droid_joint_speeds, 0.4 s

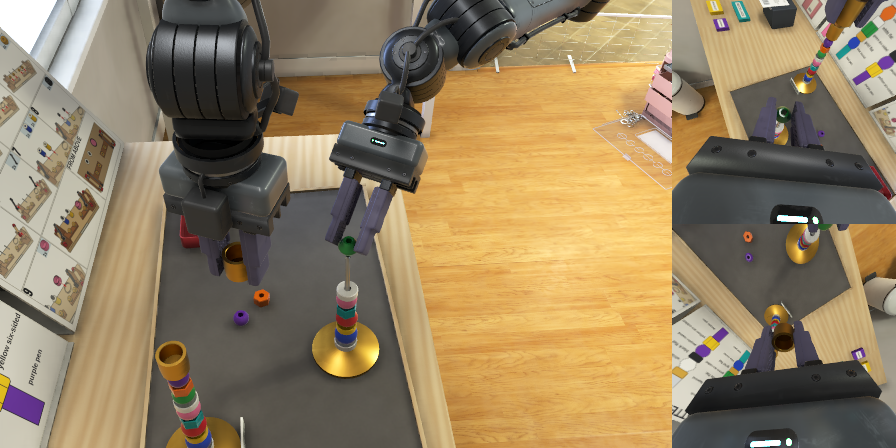R joints 127 19 -141 86 -54 37 -165, 573 -213 285, 0 0 -100, 67 74 0, 29. L joints 62 27 -72 106 -43 -35 -93, 536 -79 225, 50 -61 -61, -77 -64 0, 24. Torso joints 529. Base. Camera 973 -292 738, -64 29 -71, 41 91 0

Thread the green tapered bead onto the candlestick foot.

[0.00, 0.00, 0.00, 0.00, 0.00, 0.00, 0.00, 1.00, -0.10, 0.00, -0.08, -0.08, 0.20, 0.01, -0.18, 0.84, 0.000, 0.000, 0.000, 0.000]
